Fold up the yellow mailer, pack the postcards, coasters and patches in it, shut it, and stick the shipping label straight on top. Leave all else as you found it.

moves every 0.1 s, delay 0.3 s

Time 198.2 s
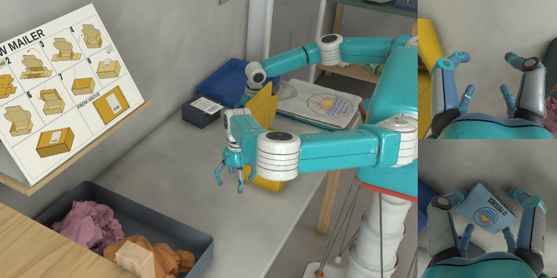C536 R543759642494600502450499414088t500448623i551500623m500549623r453500623e615685649 L523731518500600500525500403080t500547623i546500623m500454623r454500623e542657452

R535464508i495500500r505500500
R545483508i495500500r505500500
R552496502i495500500r505500500
R553499492i495500500r505500500
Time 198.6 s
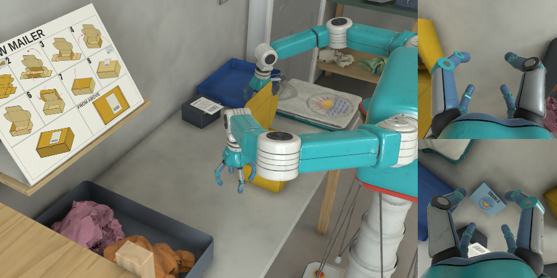C536 R551743644493600502450499414090t500446623i546500623m500550623r458500623e625673662 L523731518500600500525500403080t500547623i546500623m500454623r454500623e542657452

R550499480i495500500r505500500e533492515 L501498499
R545499470i495500500r505500500e522491509
R537499462i495500500r505500500e510496504
R528499454i495500500r505500500 Le500497501
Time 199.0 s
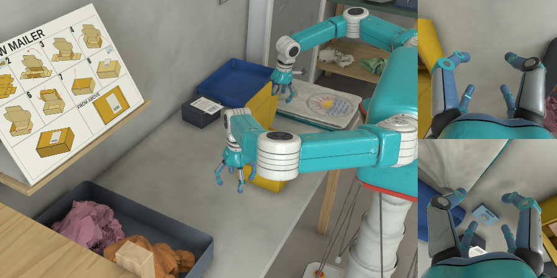C536 R574736646493600503450499414090t500446623i540500623m500550623r464500623e642669674 L523731518500600500525500403080t500547623i546500623m500454623r454500623e542657452

R518499450i495500500r505500500
R507498447499501500500i495500500r505500500
R495499447i495500500r506500500
R484499449i495500500r506500500
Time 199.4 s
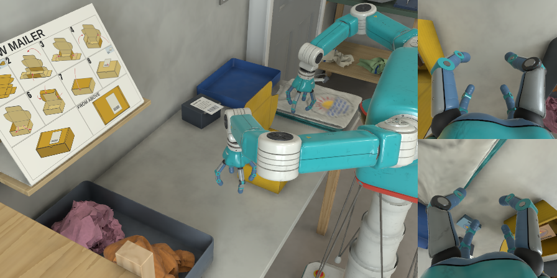C536 R590736630493600503449499414090t500446623i535500623m500550623r470500623e647666676 L523731518500600500525500403080t500547623i546500623m500454623r454500623e542656452

R476499452i495500500r506500500
R470499455i495500500r506500500
R467501458i495500500r506500500
R466501459500501500500i495500500r506500500
